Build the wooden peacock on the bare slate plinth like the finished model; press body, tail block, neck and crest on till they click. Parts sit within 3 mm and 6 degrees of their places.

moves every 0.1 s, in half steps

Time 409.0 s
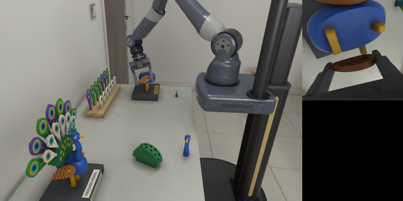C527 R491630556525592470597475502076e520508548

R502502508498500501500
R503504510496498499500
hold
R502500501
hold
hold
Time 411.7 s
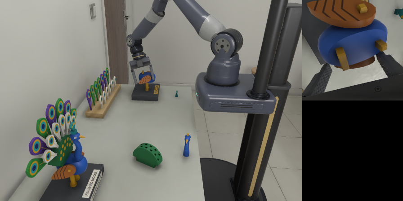C527 R490629562525591468597474503088e520511551

R486440517
R486440510501498502500
R490454480501494504500
R495470441501490504500
R500482404500486508500
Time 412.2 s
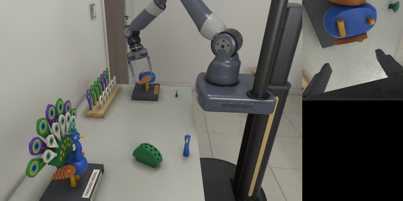C527 R487618556524592470597477508088e523503546

R501490380502482512500
R503496374502478512500
R503500374502476514500
R505502373502474514500
R506504375502472514500
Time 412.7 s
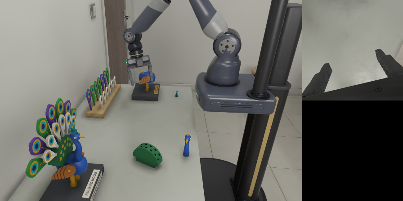C527 R489617521519596477595488529088e525493525

R504506375504470513500
R503506374505470515500
R505508373505470515500
R506508375504470513500
R505510371504470513500
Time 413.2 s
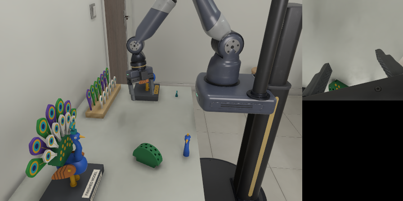C527 R490620487511598487584498555088e527490504

R503512372506470513500
R504512375505470511500
R502514376505470509500
R504516375507472508500
R505518377507474508500
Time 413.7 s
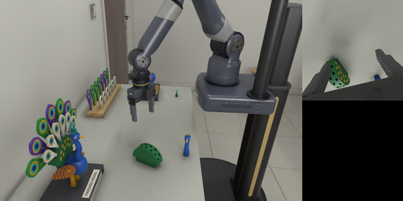C527 R491624453504600496566500575088e529494481

R506520377504476507500
R506524381504478507500
R503530405504484505500
R502534430503488503500
R502522466
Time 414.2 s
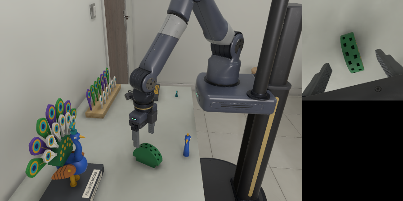C527 R493632427500600501552499585088e529504462

hold
R501498502
hold
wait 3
R499498504
hold
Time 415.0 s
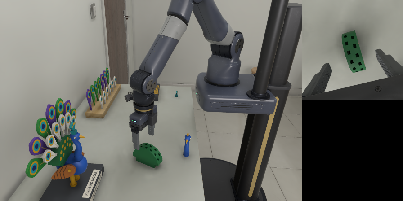C527 R493632427500600500553500585088e529505461

hold
hold
R513516496500500500464
R522532491
R519544494
R508546498
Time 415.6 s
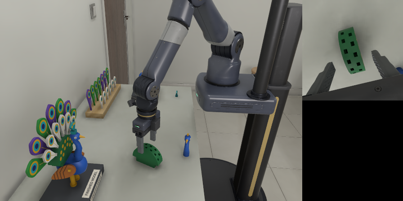C527 R496638425500600501553499585069e528508458

R502540499
R501530502
R501516502
hold
hold
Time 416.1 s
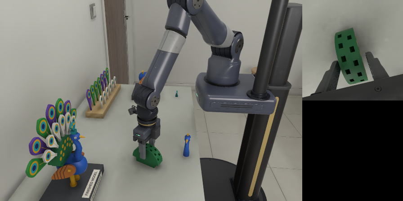C527 R495645425500600500553500585052e526513456

hold
R502498501498500501460
R501498502498500501460
R501498502500500500460
R501498502500500500460
hold
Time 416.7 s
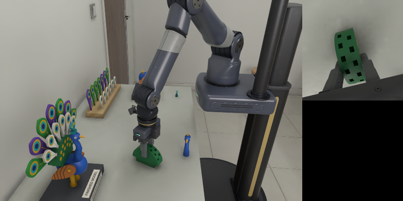C527 R495645425500600500552500585033e526513456

hold
R501488504
R502468506500502500500
R501452525500506500500
R498446557500510500500
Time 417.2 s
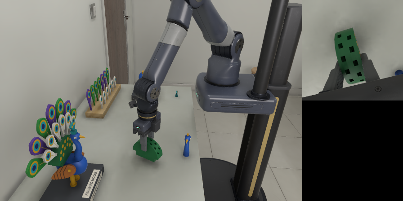C527 R495638429500600500555500583033e528509459

R497448587500514500500
R497452607500518500500
R496456618502522499500
R497458620502524499500
R495460623502526499500
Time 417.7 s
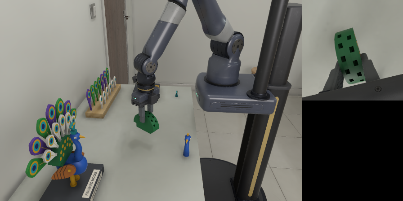C527 R494626458500600500570500571033e529495478

R495464623500528500500
R495466623500530500500
R496466625502530501500
R497466626502530501500
R497466626502530499500
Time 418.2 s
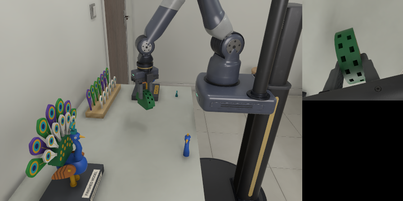C527 R492617491500600499587500549033e534486498

R495468627502532499500
R496470625502532499500
R495470627500532500500
R494472625500530500500
R495474627502528499500
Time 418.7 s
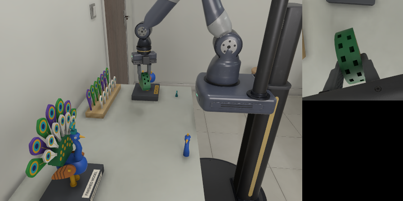C527 R490609525500600499597500523033e539482515

R494474625502528499500
R492476626502526499500
R493478628502526499500
R495480627502524499500
R494484625502522501500
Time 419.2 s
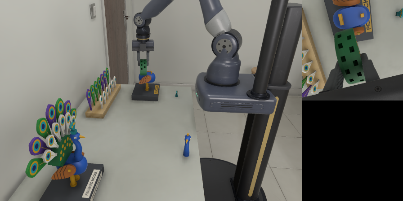C527 R489603558500600499600500499033e541484530

R494494612502518501500
R495508585500514500500
R497512551500508500500
R498506521
hold
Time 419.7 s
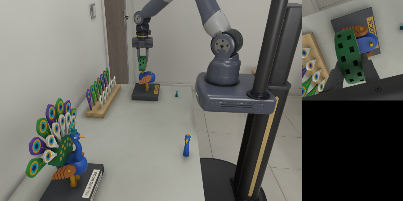C527 R488605575500600500600500490033e539488539

hold
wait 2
R501498498
hold
R501500498
hold
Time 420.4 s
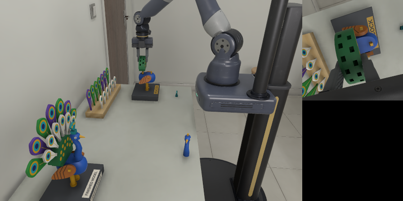C527 R487605574500600500600500490033e539488539

R502498499
hold
R502502499
R499508498
R499512498
R500510500
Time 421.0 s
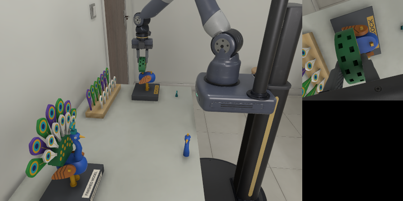C527 R487607574500600500600500490033e538489540

R502508499
R502506499
R502506499
R502506499
R502508499
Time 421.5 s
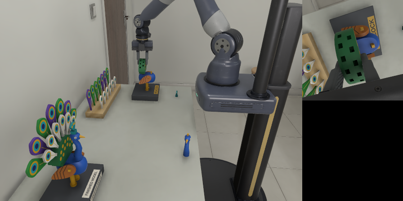C527 R487609574500600500600500490033e537490540

R502510499
R502510499
R502508499
R502506499
hold
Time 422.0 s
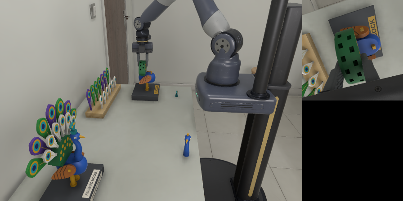C527 R487612574500600500600500490033e535491541

hold
R500506500
R500512500
R502518499
R502524499
R501524498
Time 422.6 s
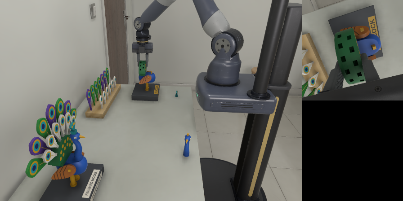C527 R487612574500600500600500490034e535491542

hold
R501514498
R501504498
R501498498
R499494498
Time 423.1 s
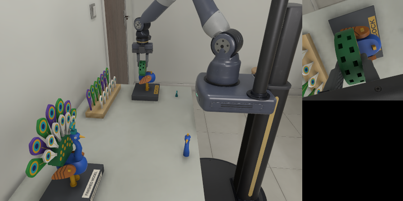C527 R488612574500600500600500490033e535491541

hold
hold
R499494498500500500511
hold
hold
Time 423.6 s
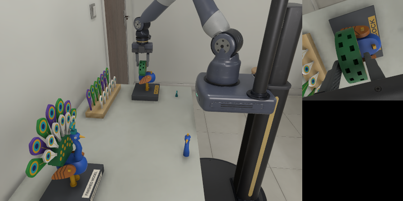C527 R487612574500600500600500490044e535491541

R502498501
R502494501
R502474499
R501452498
R503442491
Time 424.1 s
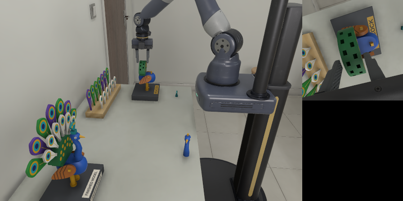C527 R487605574500600500600500490044e538489539

R508448479
R521464446
R530482413500502500500
R538496390500504500500
R541504381498504501500
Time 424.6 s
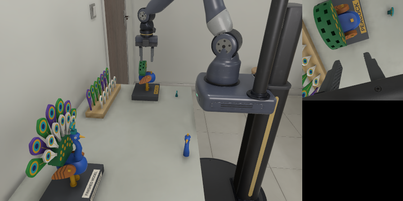C527 R494599553500600500599500489044e547480528

R543508380498504501500
R542512376500506500500
R542516376500506500500
R542518376498506501500
R542518378498506499500
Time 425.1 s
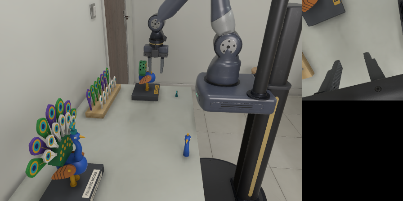C527 R506603520499600501599501483044e555476514

R542518378498506499500
R539520381498506501500
R540522377498506501500
R541522379498506501500
R540524377498506499500
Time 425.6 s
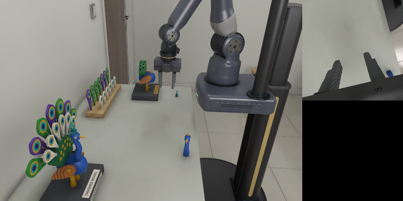C527 R517608488499600501598501478044e557475502

R540526377498506499500
R539526380
R539528380498504501500
R539530380498506501500
R539534380498506499500
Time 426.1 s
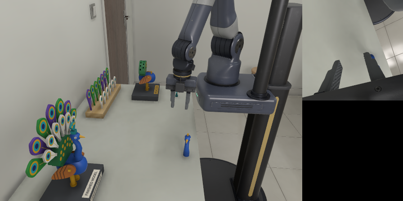C527 R529616456499600501596501473044e554480483

R536538385498504499500
R528542408
R523542430498502499500
R512526463
hold
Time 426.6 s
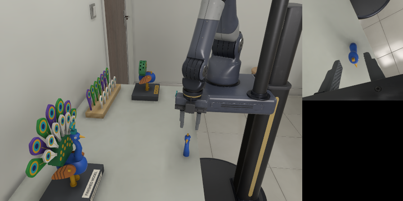C527 R535625437500600501596500472044e552488465

hold
hold
hold
R500500500
R498500501
R499500502
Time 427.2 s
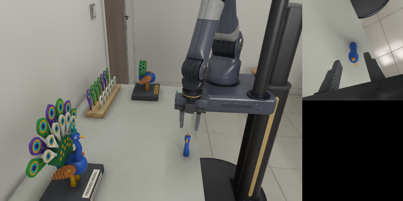C527 R534625437500600500596500472044e552488465

hold
hold
hold
R498518492500500500497
R495538485
R497548489500502500500
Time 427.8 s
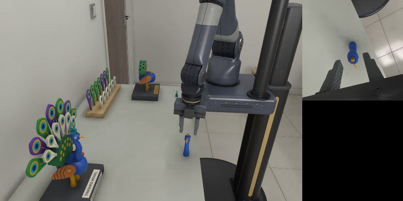C527 R534630435500600500596500471041e550491461

R499548496
R501550502
R501550502
R501550502
R500548500
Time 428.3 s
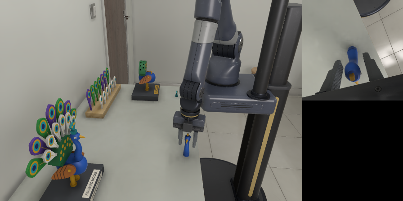C527 R534644435500600500596500471041e544502452

R500540500
R501532502
R501518502
hold
hold
hold
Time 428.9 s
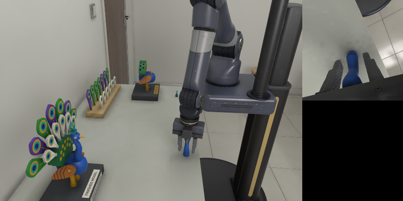C527 R534650435500600500596500471041e541508448

hold
hold
R501498502
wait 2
R501498502500500500460
R501498502500500500460
R501498502500500500460
R501498502500500500467
hold
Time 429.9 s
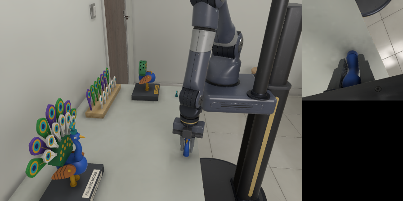C527 R534650435500600500596500471022e541508448

R501500502
R501496502
R501476502498498501500
R498454507498494501500
R496438526500488500500
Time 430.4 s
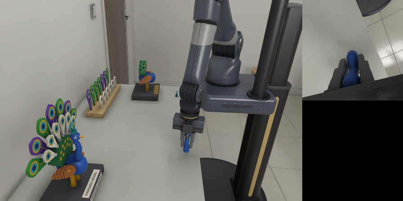C527 R533643436500600499596500474022e543503451

R491432547502482499500
R484434572502474499500
R477438595500468500500
R474446608500464500500
R472450615501460502500
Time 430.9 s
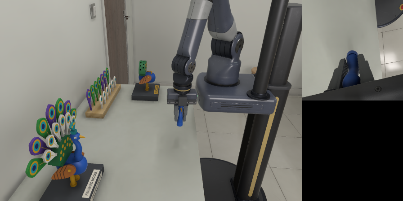C527 R528627459500600499600500501022e544488473

R472458615502458501500
R472462619502456501500
R472468619502454499500
R472470619502452499500
R472472619502450501500
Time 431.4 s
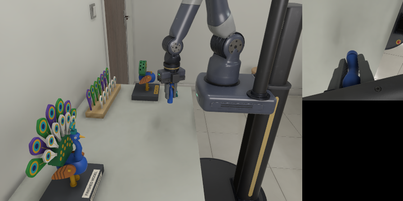C527 R520617490500600499591500542022e546479497

R470474622502450501500
R471476624502450499500
R468476623502450499500
R468478623502450501500
R468480623502452501500
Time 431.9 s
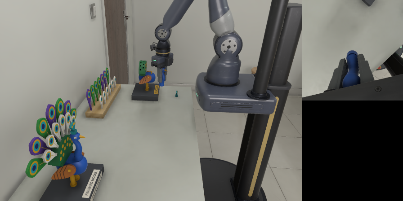C527 R511611522499600499562501578022e550477514

R469482624502454499500
R468484623502456499500
R468486623502458499500
R467488625502460499500
R468494623502462499500
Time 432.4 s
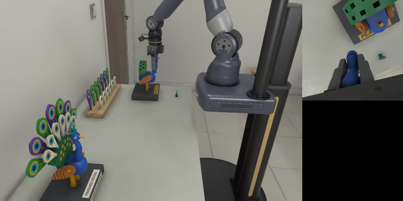C527 R503607555500600499527501596022e548480528

R470500620502466499500
R475510597502474501500
R483518568502482501500
R490514535
R495506512
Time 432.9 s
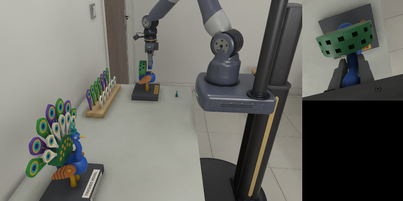C527 R498610574500600500510500599022e542487540

hold
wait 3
R501500498
hold
hold
hold
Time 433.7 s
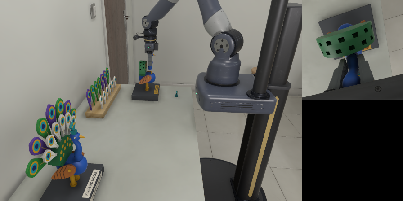C527 R498610574500600500510500599022e542487540

R508504498
R514508498
R514508498
R508504500
R504506499
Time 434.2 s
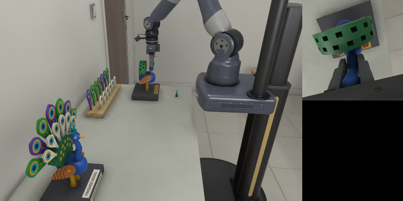C527 R500612573500600500510500599022e542487540

R502508499
R502508499
R502506499
R502506499
R500508500
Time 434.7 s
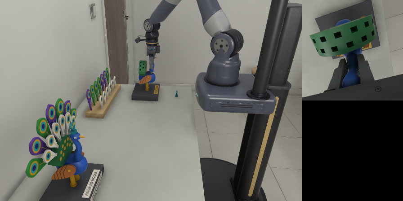C527 R500614573500600500510500599022e541488541

R500510500500498500500
R500512500500496500500
R502510499500496500500
R502508499
hold
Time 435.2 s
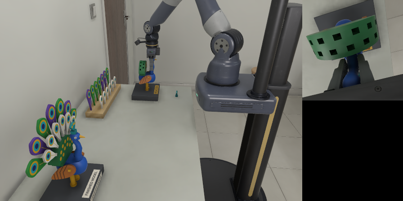C527 R500616573500600500508500600022e539489543

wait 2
R500506500
R500512500
R502518499
R502524499
hold
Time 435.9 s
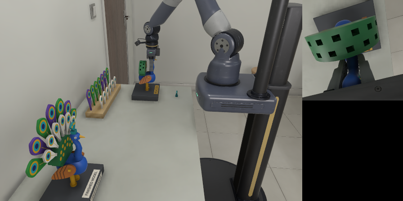C527 R500618573500600501508500600023e539490543

hold
R502508499
R502498499
R502492499
R502488499
hold
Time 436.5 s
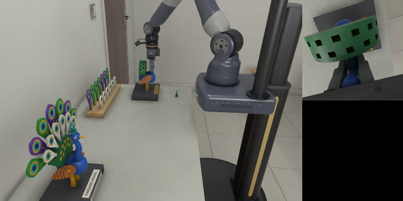C527 R500618573500600500508500600022e539490543

hold
R502488499501500502512
hold
hold
hold
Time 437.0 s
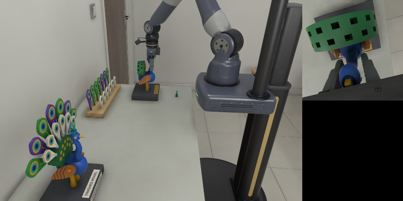C527 R500616573499600500508500600034e540489542

R502488499
R502464499
R502440499
R502424499
R502418499
